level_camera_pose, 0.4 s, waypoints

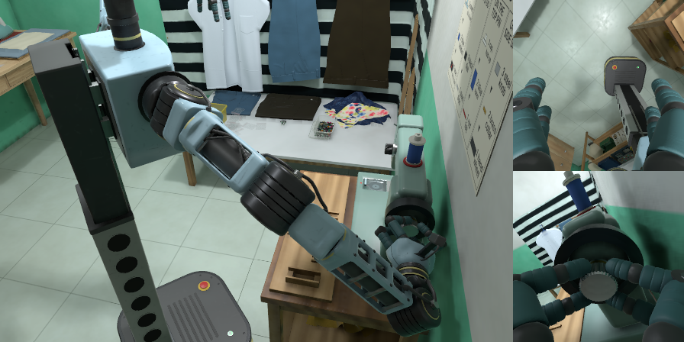R 289 614 623, 26 0 97, 88 41 -24, 13, tips 19 -14 108, 19 14 108, -19 14 108, -19 -13 108. L -153 344 1308, 0 100 0, 48 0 -88, 112, tips 19 66 131, 19 -66 131, -19 -66 131, -19 66 131. Base. Camera 819, -3 59 80, 100 5 0
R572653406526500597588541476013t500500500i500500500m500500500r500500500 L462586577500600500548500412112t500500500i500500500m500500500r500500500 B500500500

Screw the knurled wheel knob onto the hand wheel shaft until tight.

R572653405526500597596503474029t500491500i500510500m500509500r500490500
